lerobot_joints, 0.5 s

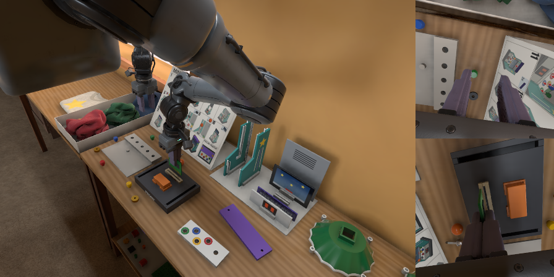R joints 51 9 -100 87 -71 -37 75, 299 9 110, 0 0 -100, -100 1 0, 5. L joints 51 55 -84 92 -62 -22 31, 403 334 142, 0 -1 -100, 100 0 0, 38. Torso joints 708. Base. Camera -122 -534 728, 58 55 -60, 71 -70 6
{"right_j1.pos": 51.5, "right_j2.pos": 9.4, "right_j3.pos": -99.7, "right_j4.pos": 86.9, "right_j5.pos": -70.6, "right_j6.pos": -37.0, "right_j7.pos": 74.6, "right_grip.pos": 5, "left_j1.pos": 50.6, "left_j2.pos": 55.2, "left_j3.pos": -84.1, "left_j4.pos": 92.5, "left_j5.pos": -62.4, "left_j6.pos": -22.1, "left_j7.pos": 30.6, "left_grip.pos": 40, "t1.pos": 708.0, "forward.pos": 0.0, "left.pos": 0.0, "turn_left.pos": 0.0}

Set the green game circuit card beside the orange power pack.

{"right_j1.pos": 50.2, "right_j2.pos": 8.3, "right_j3.pos": -100.6, "right_j4.pos": 84.1, "right_j5.pos": -67.9, "right_j6.pos": -37.4, "right_j7.pos": 72.4, "right_grip.pos": 0, "left_j1.pos": 50.6, "left_j2.pos": 55.2, "left_j3.pos": -84.1, "left_j4.pos": 92.5, "left_j5.pos": -62.4, "left_j6.pos": -22.1, "left_j7.pos": 30.5, "left_grip.pos": 40, "t1.pos": 708.1, "forward.pos": 0.0, "left.pos": 0.0, "turn_left.pos": 0.0}
